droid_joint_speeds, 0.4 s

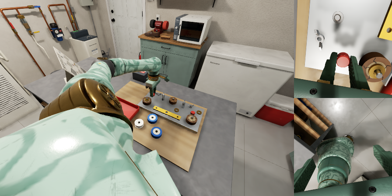R joints 79 46 -80 124 -139 116 -142, 375 -171 163, 0 0 -100, 0 -100 0, 110. L joints 33 76 -39 73 109 -92 -37, 388 601 59, 0 -2 -100, -84 -55 2, 23. Torso joints 392. Base. Head 64 42. Camera 86 76 575, 32 66 -68, 90 -44 0

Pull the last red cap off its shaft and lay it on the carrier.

[0.00, 0.00, 0.00, -0.01, 0.00, 0.00, 0.00, 0.00, -0.01, -0.13, -0.01, -0.16, -0.11, 0.09, -0.10, 0.68, 0.000, 0.000, 0.000, 0.000, 0.00, 0.00]
